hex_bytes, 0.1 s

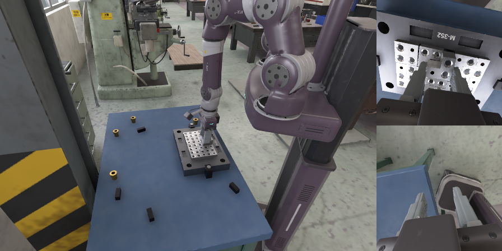R 138 561 1121, 0 100 0, 98 0 21, 48. L 82 569 726, -4 100 6, 21 7 -97, 43. Base. Camera 649, 1 58 82, 100 -2 0

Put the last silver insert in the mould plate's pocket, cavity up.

8008008008008008007D17F27FF80F800800800A64800800800
